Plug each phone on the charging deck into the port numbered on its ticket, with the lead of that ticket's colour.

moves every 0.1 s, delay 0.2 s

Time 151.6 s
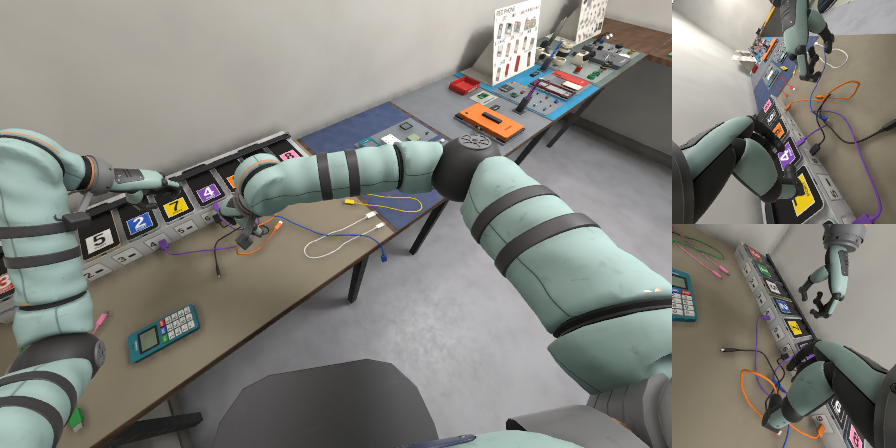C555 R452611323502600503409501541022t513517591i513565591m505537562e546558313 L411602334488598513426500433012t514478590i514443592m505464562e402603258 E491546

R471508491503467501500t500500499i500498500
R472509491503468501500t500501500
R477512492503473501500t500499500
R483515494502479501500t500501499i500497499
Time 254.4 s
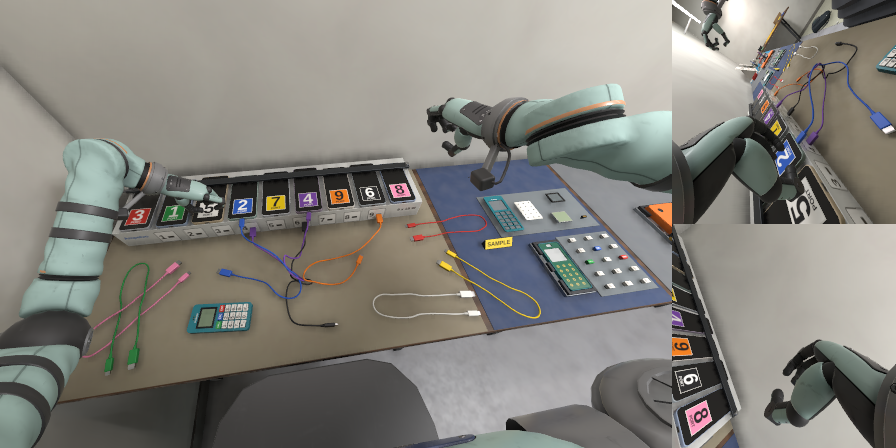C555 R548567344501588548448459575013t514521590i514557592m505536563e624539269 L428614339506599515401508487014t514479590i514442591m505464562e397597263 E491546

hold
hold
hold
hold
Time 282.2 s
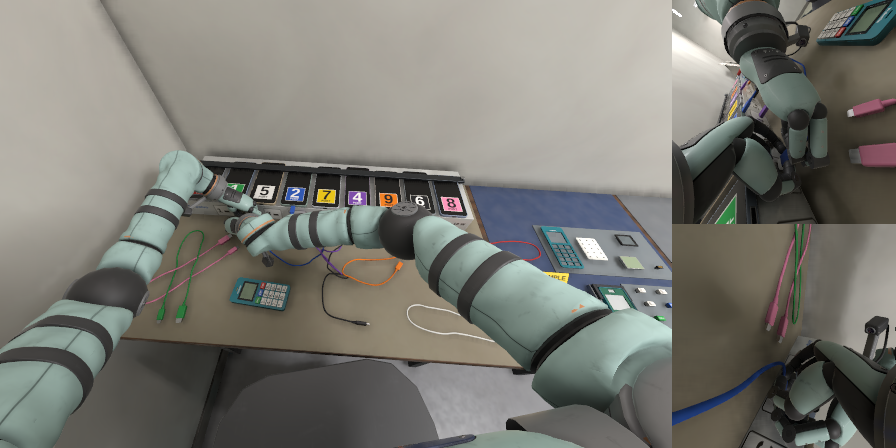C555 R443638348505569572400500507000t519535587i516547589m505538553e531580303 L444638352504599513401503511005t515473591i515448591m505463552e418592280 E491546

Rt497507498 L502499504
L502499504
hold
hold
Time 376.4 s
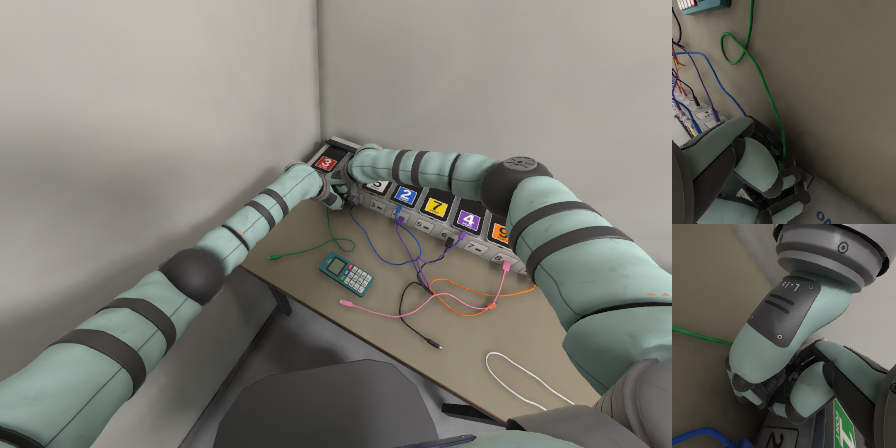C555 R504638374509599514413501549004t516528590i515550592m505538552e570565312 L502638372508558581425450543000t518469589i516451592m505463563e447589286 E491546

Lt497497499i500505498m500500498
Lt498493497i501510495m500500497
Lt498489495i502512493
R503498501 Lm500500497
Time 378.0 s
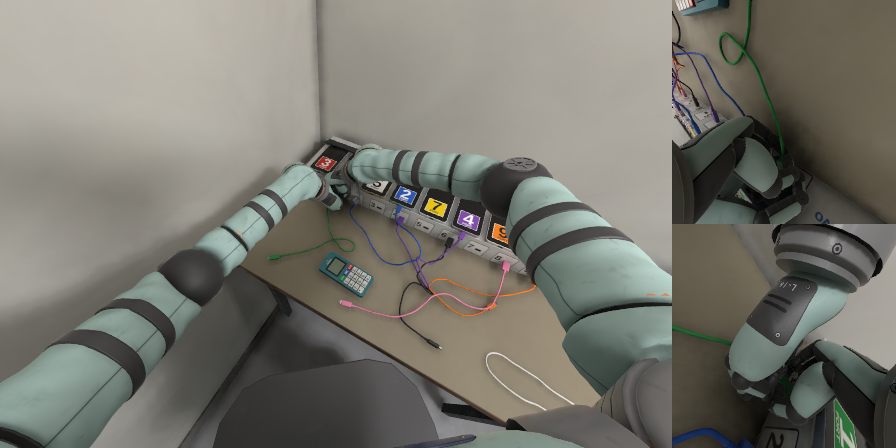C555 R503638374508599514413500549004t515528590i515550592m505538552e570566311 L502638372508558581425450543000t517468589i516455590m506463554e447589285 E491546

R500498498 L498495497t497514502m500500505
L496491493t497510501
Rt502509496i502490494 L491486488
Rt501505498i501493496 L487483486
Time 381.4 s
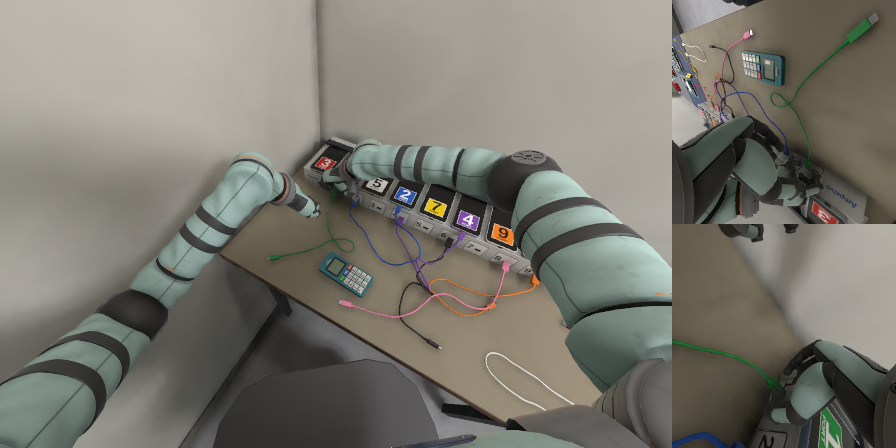C555 R502633372508599514413500549014t515521591i514558591m505538558e571563312 L484613348507558581425450543012t514478591i514443591m505464563e422601274 E491546

R489465479 L498494495
R490470481 L499498498
R493478486
R496487491
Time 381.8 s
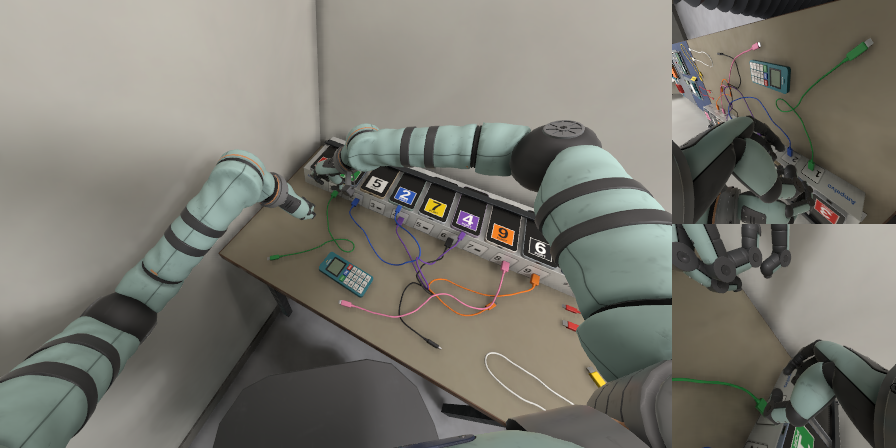C555 R498619365508599514413500549013t515521591i514558591m505536562e574552313 L482610344508558581425450543012t514478591i514443591m505464563e418601273 E491546

R498494496
hold
R500498499 L500498499
hold
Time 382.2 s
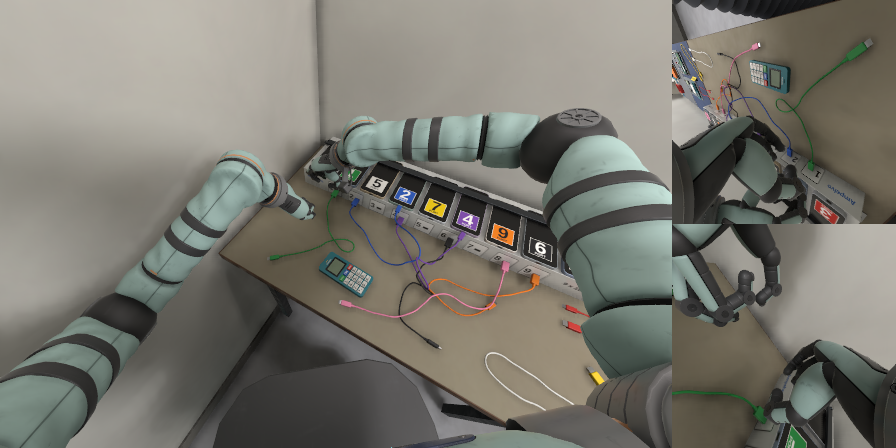C555 R496615362508599514413500549013t515521591i514558591m505536562e575548313 L482610344508558581425450543012t514478591i514443591m505464563e418601273 E491546

Le506504499
L500498499e519513494
Le530519491
Le536519489
Le538517489
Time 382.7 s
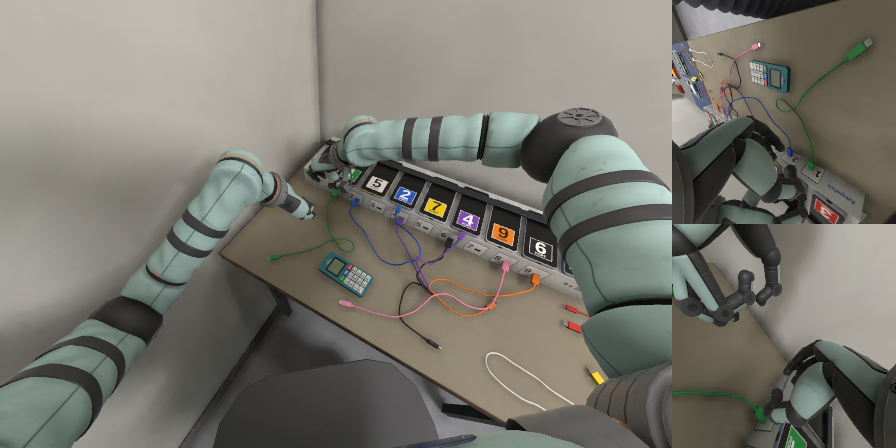C555 R496615362508599514413500549013t515521591i514558591m505536562e575548313 L482610344508558581425450543012t514478591i514443591m505464563e422603271 E491546

Le531511492
hold
hold
R497499496500496500500 L496497496499498499500
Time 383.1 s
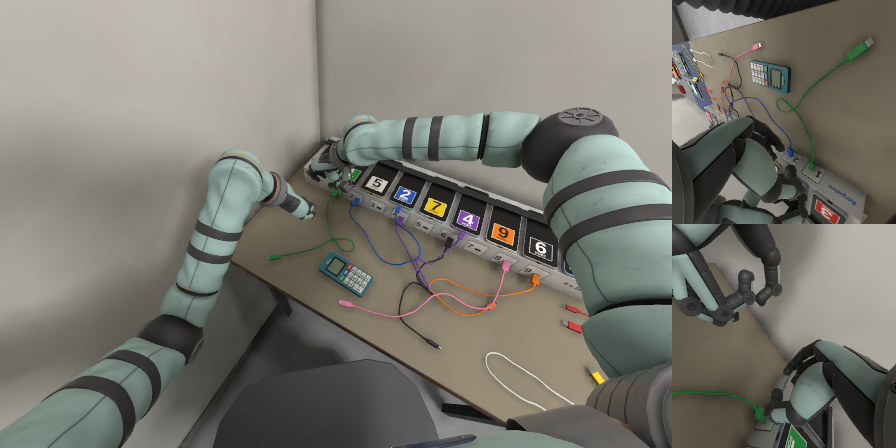C555 R496614362508599514413500549013t515521591i514558591m505536562e575548313 L482610344508558581425450543012t514478591i514443591m505464563e436610267 E491546

R494499492501491500500 L491496492498495497500e488500498
R490499487501485500500 L484494486496491495500e474499497
R485500483501478499500 L478492481494488493500e466498494
R482501479502472499500 L472490477493485490500e469502487
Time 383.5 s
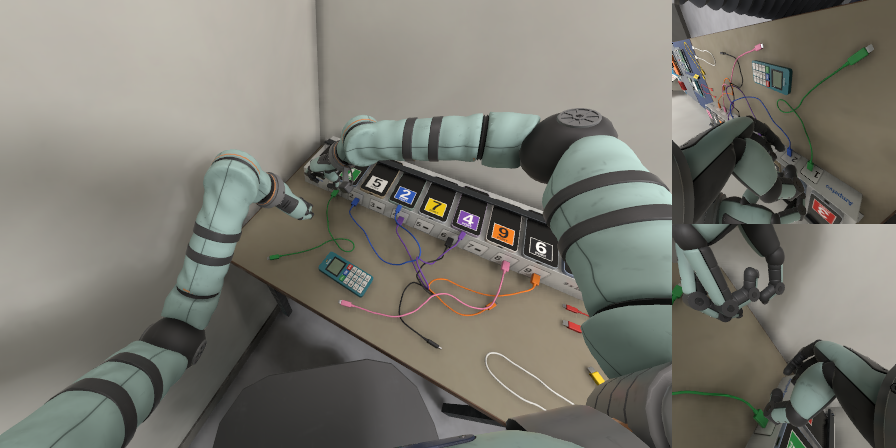C555 R495614361507599515410500543013t515521591i514558591m505536562e575548312 L480609343506559580422452541012t514478591i514443591m505464563e435610266 E491546

R480501477502469500500 L468489474493483488500e476506481
R479501476502467500500 L466489472494482488500e479510476
R480501476502466500500 L466489472496482487500e482510472
R480501476502466501500 L466490473498483486500e485510468
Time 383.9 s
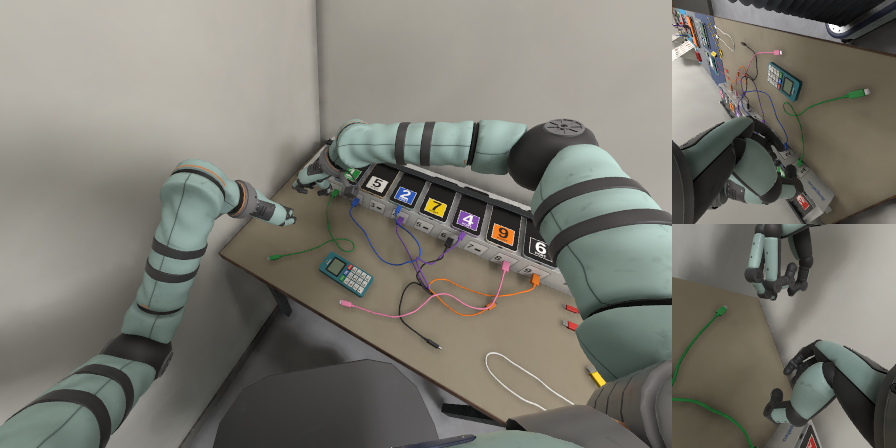C555 R487615353501598519400500505013t515521591i514558591m505536562e572553313 L469606333498567575409468526012t514478591i514443591m505464563e422612260 E491546

R479500476502466501500 L467490473499483486500e488510466
R479501476502466501500 L470491475500484488500e492509468
R480501476502466502500 L475492479501487490500e496508472
R480501477501466502500 L482494485501491493500e499506480
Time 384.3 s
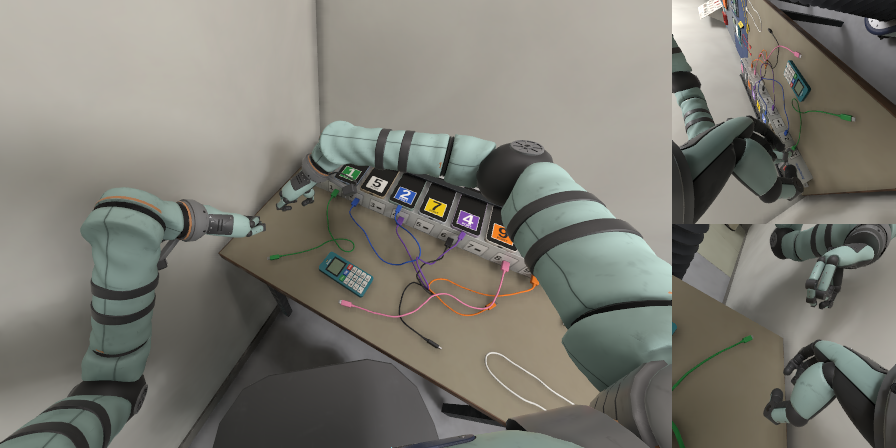C555 R478616343491598520410500455013t515521591i514558591m505536562e564560313 L454602322493570571401488502012t514478591i514443591m505464563e415617246 E491546

R480501478501467501500 L489496490501494496500e500504487
R481502478501468502500 L495498495e501501494
R482503479501469502500 L499498498500499500500
R485506482501474501500
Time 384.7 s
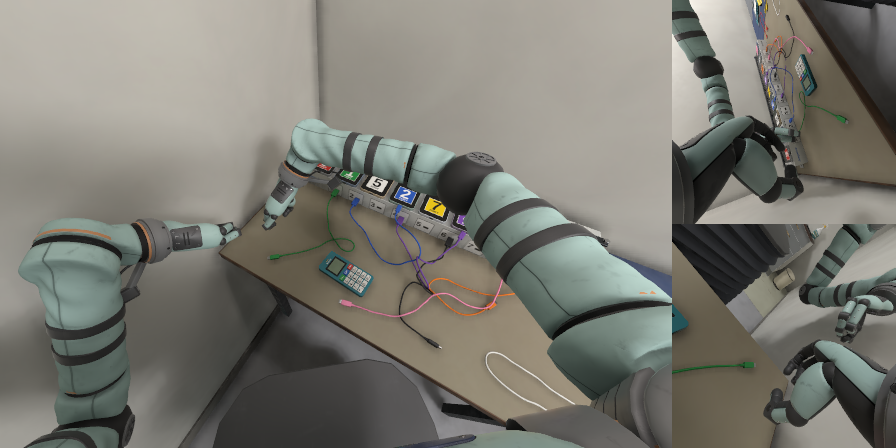C555 R468617333479597514444500417013t515521591i514558591m505536562e550565312 L445600315491570570401499487012t514478591i514443591m505464563e413619236 E491546

R489510486501480501500
R493516491501488501500
R497520495501494500500
R500520497
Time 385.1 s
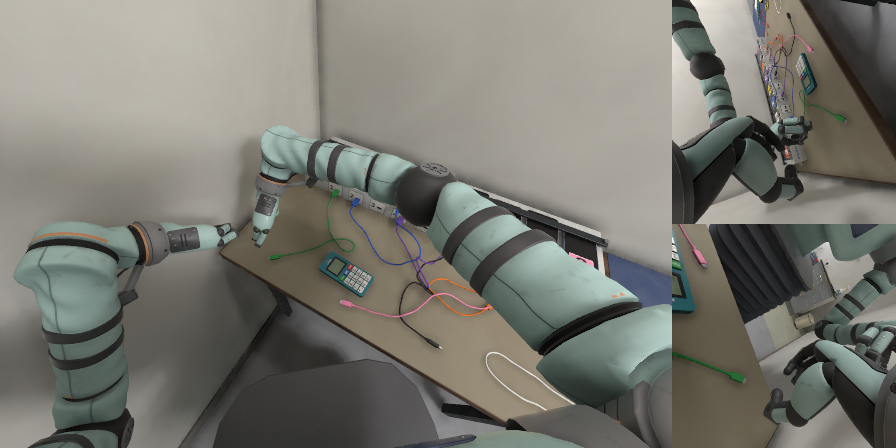C555 R461621326473596505481499402013t515521591i514558591m505536562e534567308 L445600315490571570401500486012t514478591i514443591m505464563e414619236 E491546

R501517498
R502512499500500500500
R502507499
R501503499
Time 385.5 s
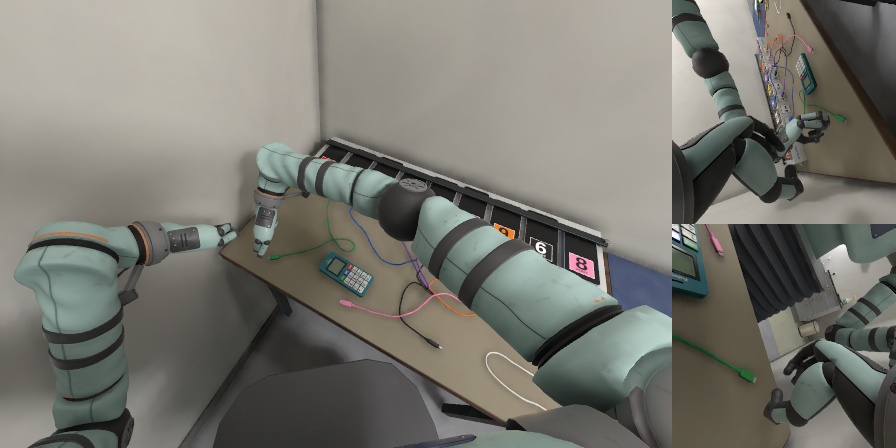C555 R460630324473596504487500401013t515521591i514558591m505536562e529571305 L445600315490571570401500486012t514478591i514443591m505464563e414619236 E491546

hold
hold
hold
hold
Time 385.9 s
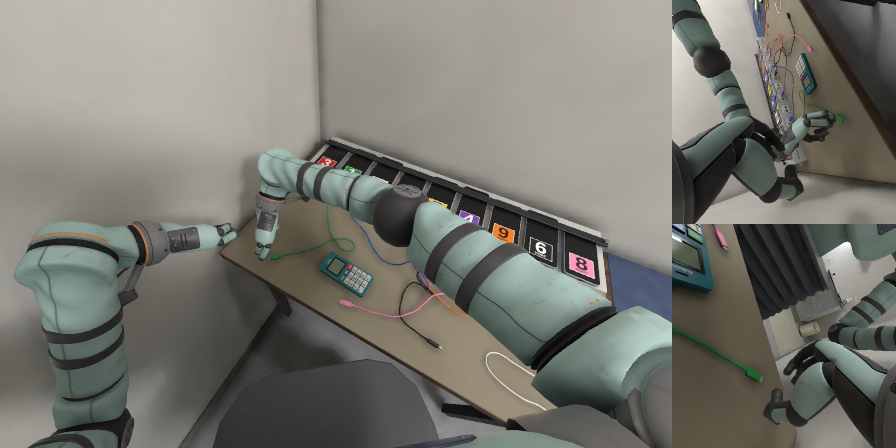C555 R460632324473596503487500401013t515521591i514558591m505536562e527572304 L445600315490571570401500486012t514478591i514443591m505464563e414619236 E491546

R502498499
R503498499 L502498499
hold
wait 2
R503501498t499499500
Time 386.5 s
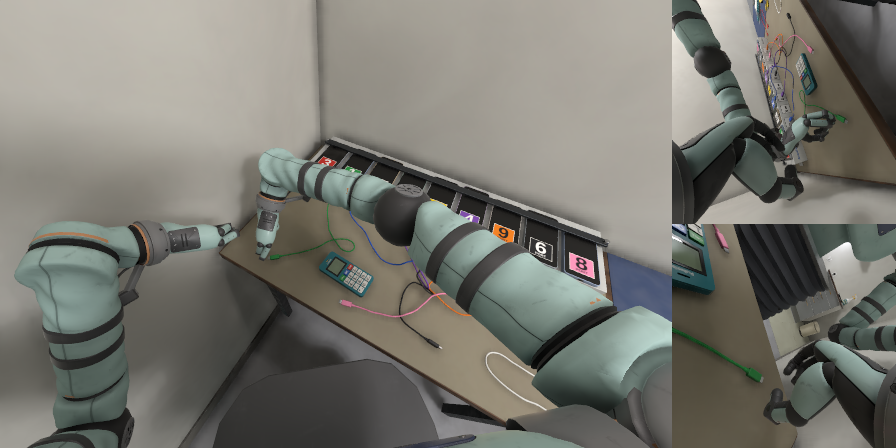C555 R460632325473596503487500401013t515521591i514558591m505536562e528573304 L445600315490571570401500486012t514478591i514443591m505464563e414619236 E491546

R505505497500501500500
R508511496500503500500
R510515496500503500500
R508514496
R505511497500501500500
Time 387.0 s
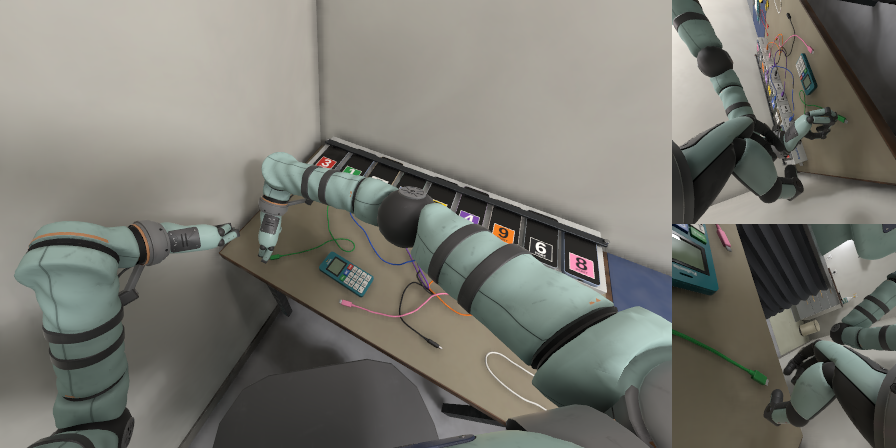C555 R462636324473596504485500401014t514521591i514558591m505536562e531575304 L445600315490571570401500486012t514478591i514443591m505464563e414619236 E491546

R502509498
R501508498 L501499499
R501505498
R502502499
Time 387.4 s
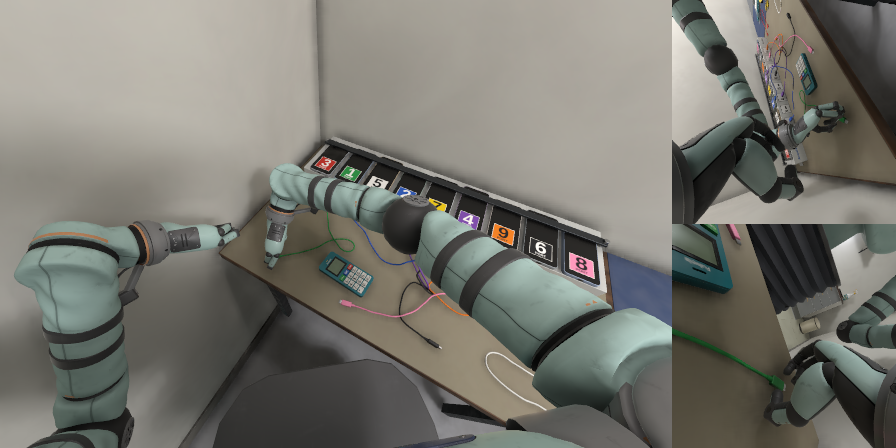C555 R463642323473596504483500401014t514520591i514558591m505536562e532578303 L445600315490571570401500486012t514478591i514443591m505464563e413619236 E491546

hold
R502501500
Rt501500500
hold
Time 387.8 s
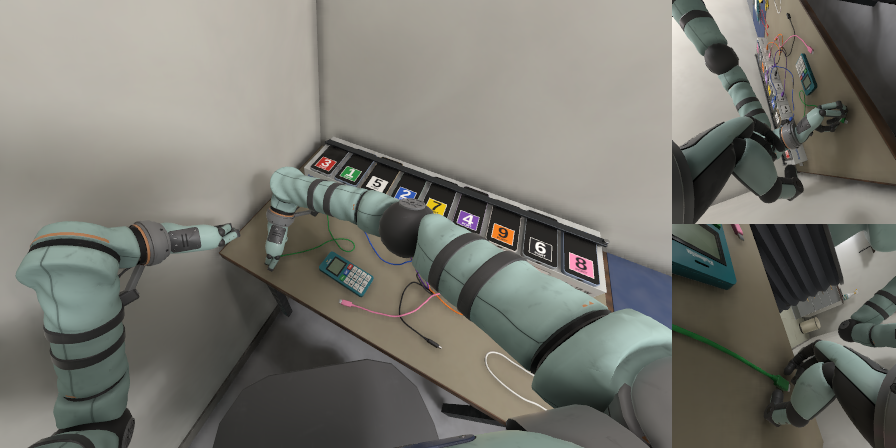C555 R463643323473596504483499401014t514520590i514558591m505536562e531579303 L445600315490571570401500486012t514478591i514443591m505464563e414620236 E491546

Rt501502500i500498501 Lt500503499i500497500
R502501499t501505500i500496501 Li499496500
Lt500503500
R502501500i500496501
Ri500496501
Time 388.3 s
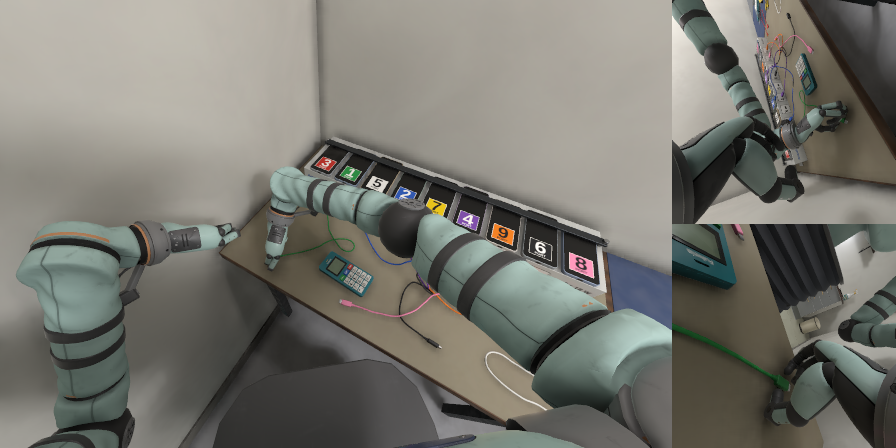C555 R463643323473596504483499401013t514522590i514557591m505536562e531579303 L445600315490571570401500486015t514480590i514441591m505464563e414620236 E491546

hold
Rt500501500i501495500
Rt500502500
hold
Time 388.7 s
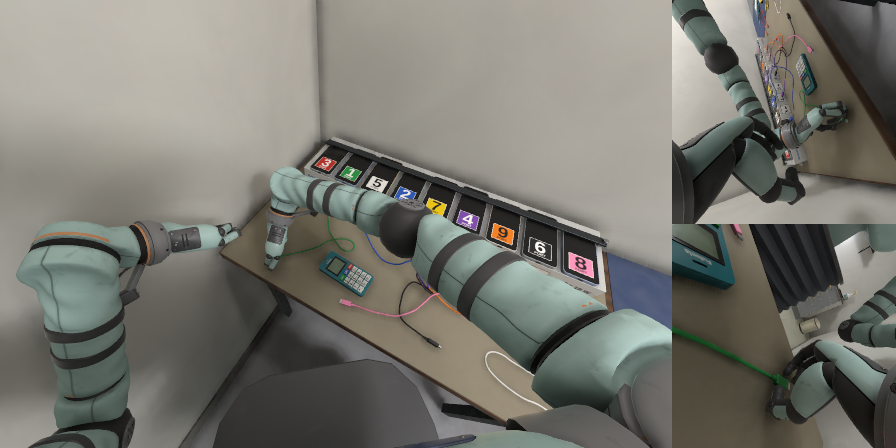C555 R463643323473596504483499401008t515526590i514556591m505536562e530579303 L445600315490571570401500486017t514481591i514439591m505464563e414620237 E491546

Rt500502500
Ri500496501
hold
Rt500502501i500496501
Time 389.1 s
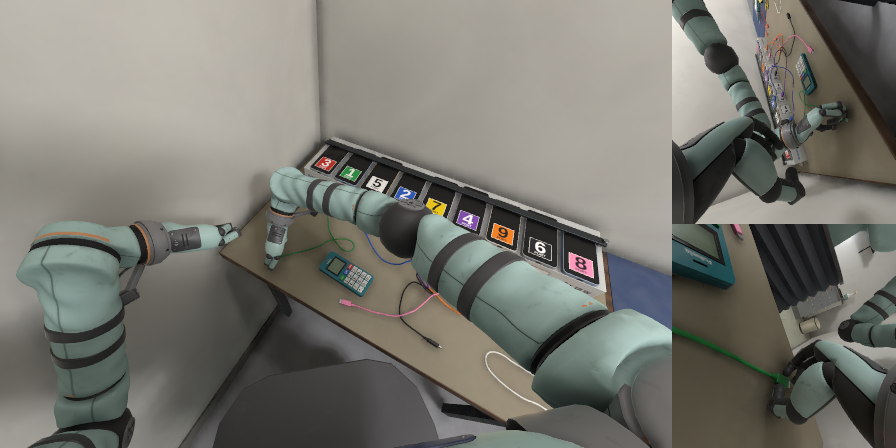C555 R463643323473596504483499401006t515527590i515554591m505536562e531579303 L445600315490571570401500486017t514481591i514439591m505464563e414620236 E491546

Rt500502500i501495500
Rt500498500i500499500
Rt500500499i500497499m500500499
Rt501503498i501494498m500500497
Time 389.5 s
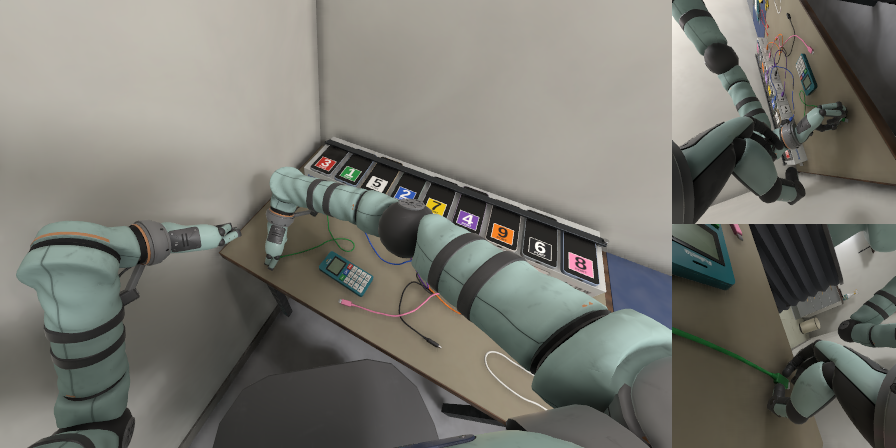C555 R463643323473596504483499401004t515528591i515554592m505536562e530579303 L445600315490570570401500486017t514481591i514439591m505464563e414620237 E491546

Rt501506497i502492497
Ri501493498m500500497
R502499500m500500497
R502497500
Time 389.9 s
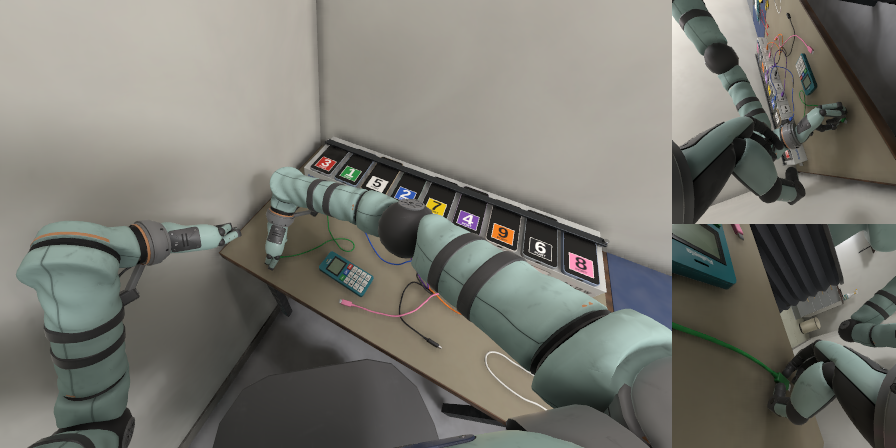C555 R463643323473596504483499401002t515529589i515551590m505536560e531579303 L445600315490571570401500486017t514481591i514439591m505464563e414620236 E491546

R502493500i501494498m500500497
R501487499i501495498e506493505
R501480498t500502499i501497499m500500497e508489508
R502473499t499501500i500498500e510487509
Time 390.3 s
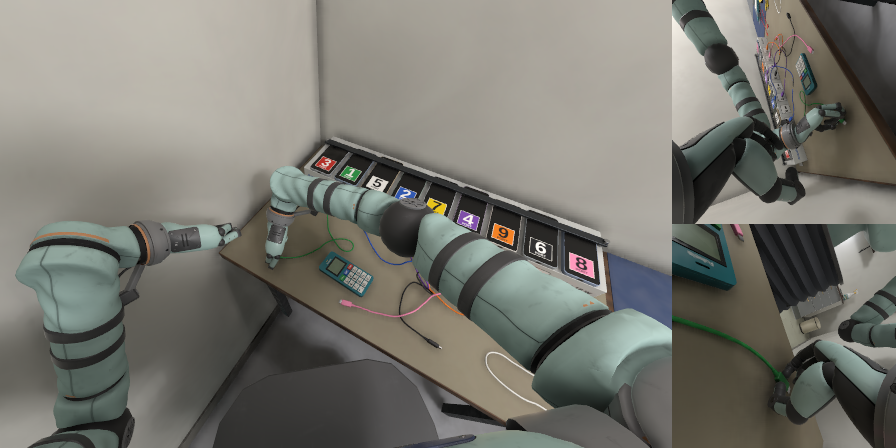C555 R464642323473596504483500401001t515529589i515551591m505537557e531579303 L445600315490571570401500486017t514481591i514439591m505464563e414619236 E491546

R501466499t500501500m500501499e510485509
R501462499500501501500t500502500i500497499e510483509
R503462501500503501500e513482509
R506466503500507500500t500504499i501496498
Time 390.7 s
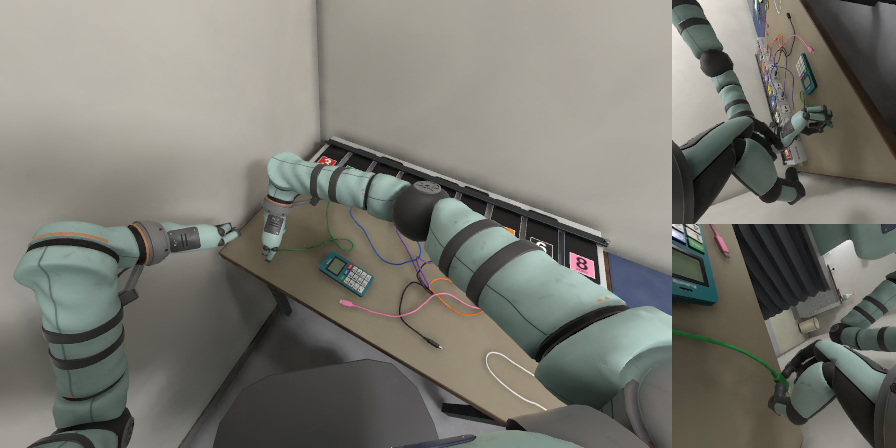C555 R464631323473596505483500401002t515529590i515551591m505537554e536573307 L445599315490571570401500486017t514481591i514439591m505464563e413619236 E491546

R510475507499514500500m500500499
R514483512499520500500
R518491515500526500500t500502499i500497499
R520497517500530500500
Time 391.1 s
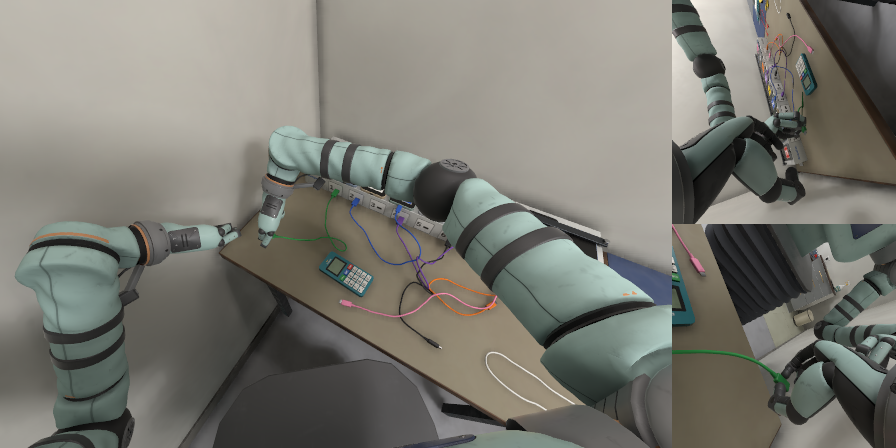C555 R466617325474596508471500404002t515529590i515550591m505537554e545566311 L445600315490571570401500486017t514481591i514439591m505464563e414619236 E491546

R521500518500532501500m500500501e537497501
R521501518500533501500t500503499e535494500 L503499501
R521501518499533500500i501496498 L509500506500503501500
R521501519499533500500t501504499 L516501512501507502500
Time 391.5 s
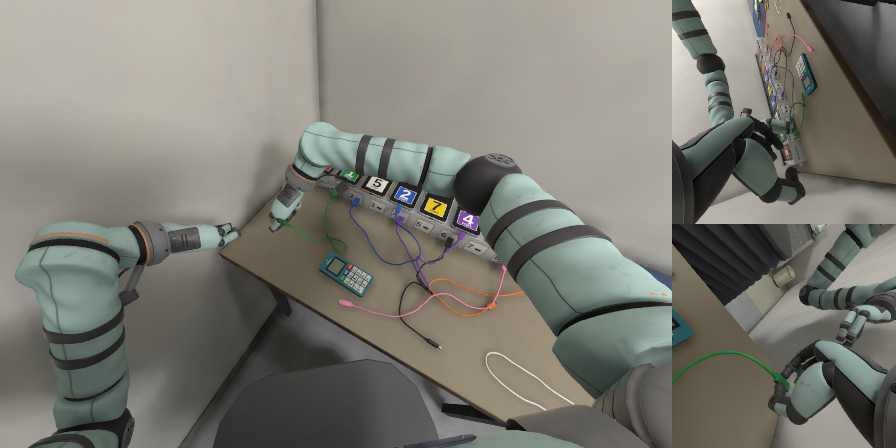C555 R474616333480596519433500426002t515529590i515550591m505537553e561565313 L445600315490571570401500486017t514481591i514439591m505464563e414619236 E491546

R520501520500532500500t501505498i501495497m500500499 L525503520501511504500e511497525
R520501519500532500500t501506498i501494497 L534504526501514505500e516495532
R521501519500533500500t500507497 L541505532502517505500e520492536
R521500519500533500500i501493497 L545506535504519506500e523490537
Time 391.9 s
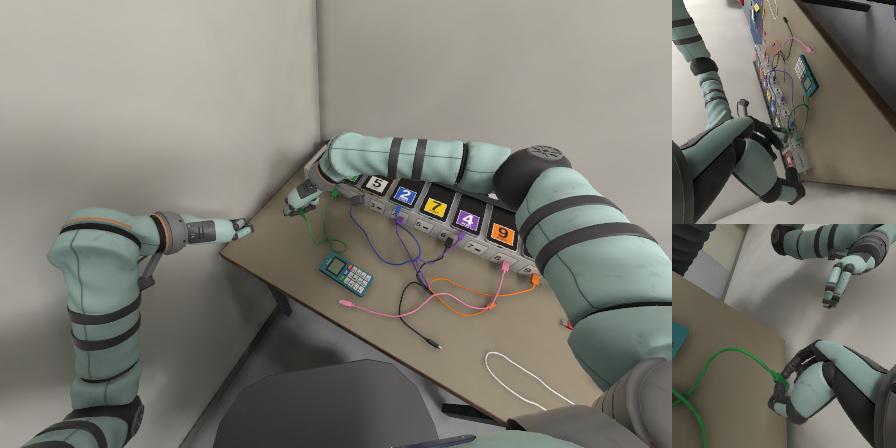C555 R483617342491596526406500467002t515529590i515550591m505537554e573560312 L452601321495570571400496496017t514481591i514439591m505464563e416619242 E491546

R520500519500533500500i501493496 L547506535504520506500e514484538
R520500520500533500500t500506497i501493497 L546506535504519505500e509479539
R518501520501530500500t500507497i501493496 L543507535505518504500e508477537
R515503520501525500500 L540509534505516503500e508475534
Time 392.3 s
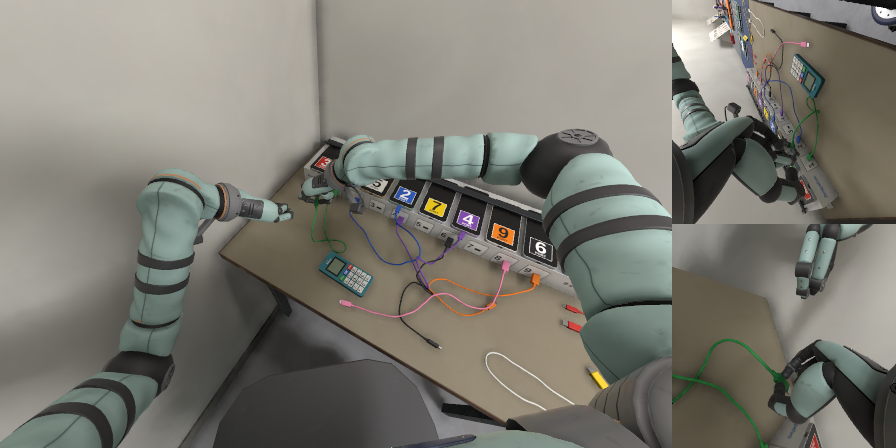C555 R492618350504596526401500516002t515529590i515550591m505537553e579554311 L472604335509567573404487523017t514481591i514439591m505464563e424614258 E491546

R512505520500518500500 L533512532504513502500e509476530
R509507520500512500500i502492496 L526515528503509501500e508478525
R505508518t500506497i501493496 L519516523e509485517
R503507516t500505498i501494497 L512515518501501500500e509489512
